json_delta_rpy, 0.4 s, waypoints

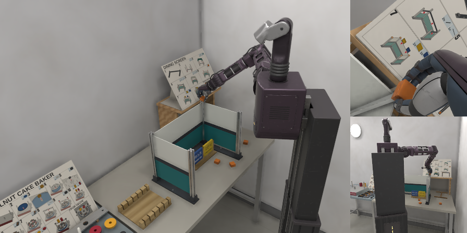R 396 -576 341, 7 -23 -97, 85 -50 18, 24, tips 13 21 104, 17 57 105, 3 58 105, -11 52 102, -23 54 91. Base. Camera 200 1049 1157, 20 -85 -50, -98 -19 -7

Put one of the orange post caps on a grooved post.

{"arm": {"position": {"x": 1.2, "y": -5.8, "z": -2.1}, "rotation": {"roll": 1.5, "pitch": 0.4, "yaw": 0.0}, "grip": 0.12, "thumb": {"thumb_x": 1.0, "thumb_y": 13.8, "thumb_z": -3.8}, "index": {"index_x": -0.6, "index_y": -9.9, "index_z": -2.9}, "middle": {"middle_x": 0.2, "middle_y": -3.5, "middle_z": -1.1}, "ring": {"ring_x": 0.1, "ring_y": 0.0, "ring_z": -0.2}, "little": {"little_x": 0.0, "little_y": 0.1, "little_z": 0.0}}}
